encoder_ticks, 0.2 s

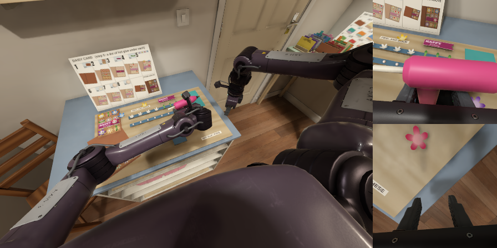R joints 117 67 -132 96 -72 8 68, 458 -421 75, 0 0 -100, 74 -67 0, 44. L joints 57 -6 -85 85 -10 -97 99, 520 -165 131, 83 12 -55, 14 -99 0, 47. Torso joints 700. Base. Head -23 55. Camera 122 -36 599, 53 -22 -82, -39 -92 0
3376,2814,547,3141,1228,2136,2824,44,2693,1983,1085,3014,1936,940,3175,47,700,0,0,2048,1790,2673

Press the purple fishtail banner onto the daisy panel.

3380,2823,546,3146,1226,2133,2820,44,2694,1979,1083,3016,1936,935,3176,46,700,22,40,2117,1791,2673
